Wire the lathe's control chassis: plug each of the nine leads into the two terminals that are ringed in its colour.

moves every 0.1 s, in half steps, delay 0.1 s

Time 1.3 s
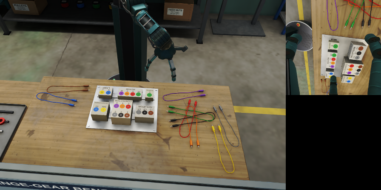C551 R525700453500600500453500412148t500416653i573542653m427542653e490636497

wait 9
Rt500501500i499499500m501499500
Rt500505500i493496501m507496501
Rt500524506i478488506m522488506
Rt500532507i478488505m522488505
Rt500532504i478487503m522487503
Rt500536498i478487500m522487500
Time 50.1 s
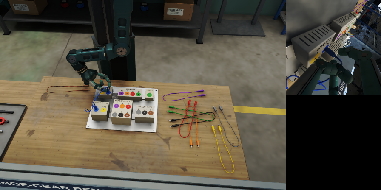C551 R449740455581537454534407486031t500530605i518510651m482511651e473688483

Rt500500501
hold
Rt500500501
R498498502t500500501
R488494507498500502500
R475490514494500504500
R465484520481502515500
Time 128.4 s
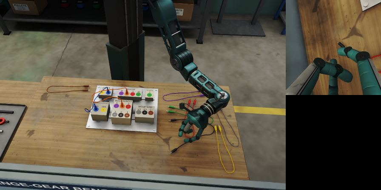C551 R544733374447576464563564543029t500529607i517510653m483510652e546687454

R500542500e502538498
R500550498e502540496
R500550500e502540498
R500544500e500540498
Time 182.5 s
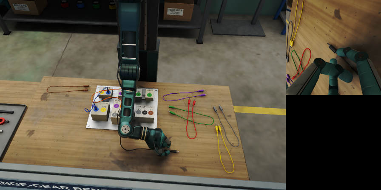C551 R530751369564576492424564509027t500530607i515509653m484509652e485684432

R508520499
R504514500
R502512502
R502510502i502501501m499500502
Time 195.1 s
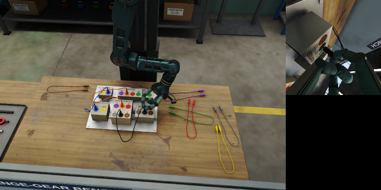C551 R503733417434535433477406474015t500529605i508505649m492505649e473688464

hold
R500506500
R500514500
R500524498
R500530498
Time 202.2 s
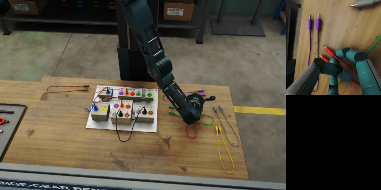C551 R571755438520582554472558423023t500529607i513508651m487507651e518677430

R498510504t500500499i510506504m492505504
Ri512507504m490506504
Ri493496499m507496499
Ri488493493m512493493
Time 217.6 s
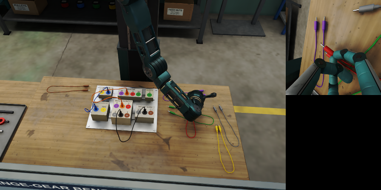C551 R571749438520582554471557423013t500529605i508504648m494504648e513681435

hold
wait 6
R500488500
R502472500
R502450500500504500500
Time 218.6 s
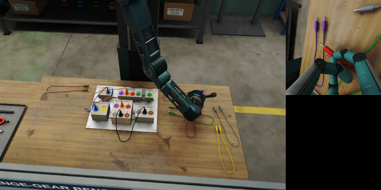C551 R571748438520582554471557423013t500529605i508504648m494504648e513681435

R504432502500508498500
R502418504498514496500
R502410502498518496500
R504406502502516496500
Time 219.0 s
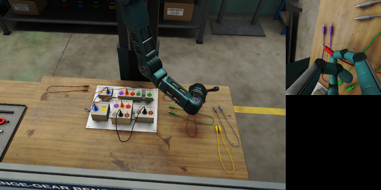C551 R572735438524582552468557424013t500529605i508504648m494504648e507684441

R506404502506512494500
R508404499506510496500
R508402497506510500500
R507404489504510506500
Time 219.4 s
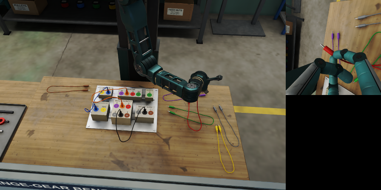C551 R573715438532581550462559429013t500529605i508504648m494504648e503686445

R507406479503512510500
R506408466501516514500
R503414456501518514500
R502422444499522514500
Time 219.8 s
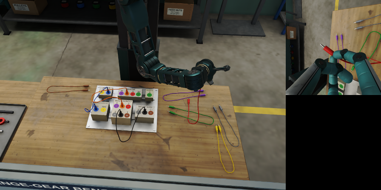C551 R574695434531582548452557433013t500529605i508504648m494504648e507684439

R501430434499526514500
R499436426497532514500
R497444422495534514500
R497450420491536513500
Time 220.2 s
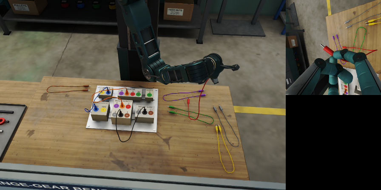C551 R574680421531586541435551444013t500529605i508504648m494504648e513678429

R496456418489540513500
R496460414485542513500
R498464412483544513500
R498468410479544515500
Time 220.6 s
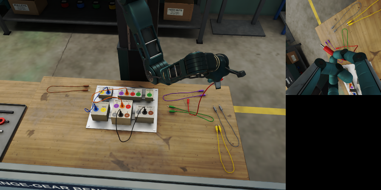C551 R574670403532591526417540461013t500529605i508504648m494504648e516672419

R496472410479544517500
R498474410479542519500
R498474410482540523500
R502474410486536529500
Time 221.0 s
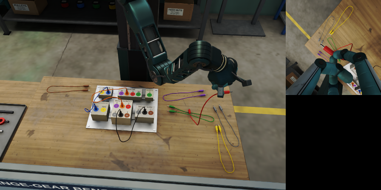C551 R573664383525597503404525486013t500529605i508504648m494504648e520665412

R504474408490532533500
R506476411496526534500
R504480418504522536500
R499482428510516535500
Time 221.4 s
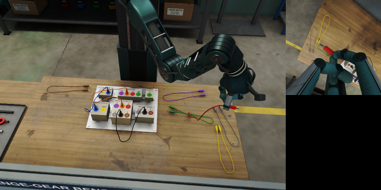C551 R573659364502600494400503508013t500529605i507504648m494504648e529652404

R494486440512512533500
R494488448512510527500
R499488450509510521500
R498486446505510514500
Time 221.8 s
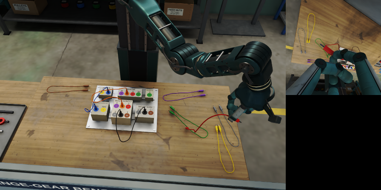C551 R572656350479598504404478518013t500529605i507504648m494504648e535632396

R498486446501510508500
R497490458498508502500
R498492474498504500500
R499496488
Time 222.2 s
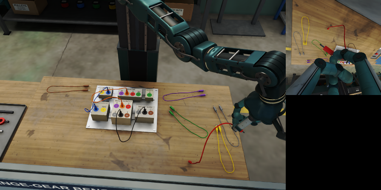C551 R571653340472596508407471524013t500529605i507504648m494504648e536614391

R502498496
hold
hold
hold
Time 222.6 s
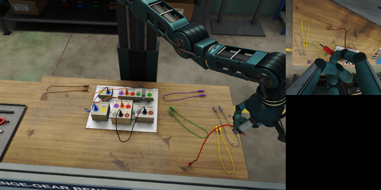C551 R571652338472596508408471525013t500529605i507504648m494504648e536611391

hold
hold
hold
hold
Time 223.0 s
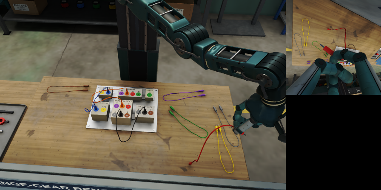C551 R571652338472596508408471525013t500529605i507504648m494504648e536611391

hold
hold
hold
hold
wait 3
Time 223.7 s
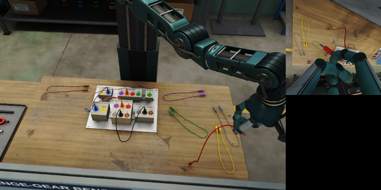C551 R571652338472596508408471525013t500529605i507504648m494504648e536611391

hold
hold
hold
hold
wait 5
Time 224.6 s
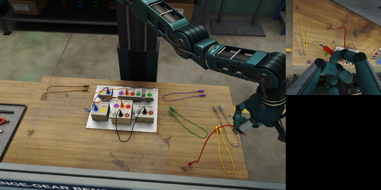C551 R572652338472596508408471525013t500529605i507504648m494504648e536611391

hold
hold
hold
hold
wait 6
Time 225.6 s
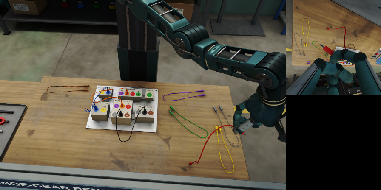C551 R571652338472596508408471525013t500529605i507504648m494504648e536611391

hold
hold
hold
hold
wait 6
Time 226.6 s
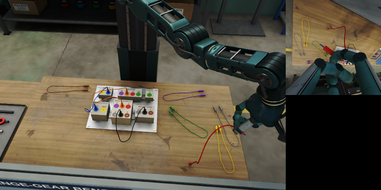C551 R571652338472596508408471525013t500529605i507504648m494504648e536611391

hold
hold
hold
hold
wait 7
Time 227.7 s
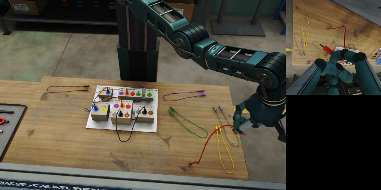C551 R571652338472596508408471525013t500529605i507504648m494504648e536611391

hold
hold
hold
hold
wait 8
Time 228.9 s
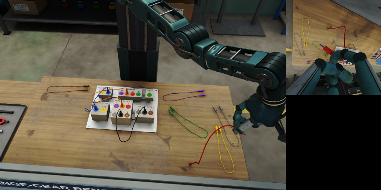C551 R571652338472596508408471525013t500529605i507504648m494504648e536611391

hold
hold
hold
hold
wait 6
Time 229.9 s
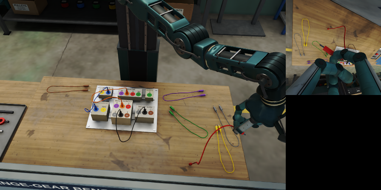C551 R571652338472596508408471525013t500529605i507504648m494504648e536611391

hold
hold
hold
hold
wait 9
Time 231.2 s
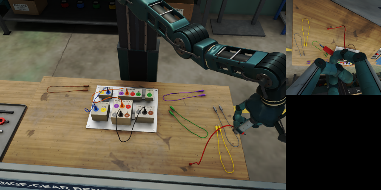C551 R571652338472596508408471525013t500529605i507504648m494504648e536611391

hold
hold
hold
hold
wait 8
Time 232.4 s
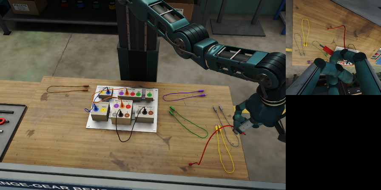C551 R571652338472596508408471525013t500529605i507504648m494504648e536611391

hold
hold
hold
hold
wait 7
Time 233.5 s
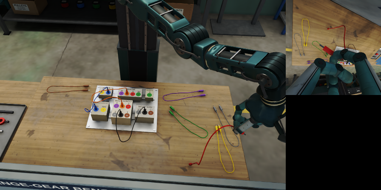C551 R571652338472596508408471525013t500529605i507504648m494504648e536611391

hold
hold
hold
hold
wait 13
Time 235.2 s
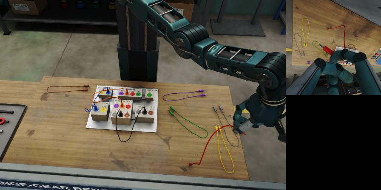C551 R571652338472596508408471525013t500529605i507504648m494504648e536611391

hold
hold
hold
hold
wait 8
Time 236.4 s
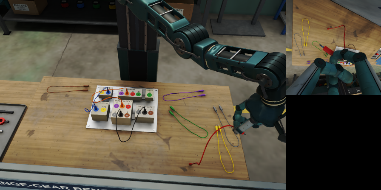C551 R571652338472596508408471525013t500529605i507504648m494504648e536611391

hold
hold
hold
hold
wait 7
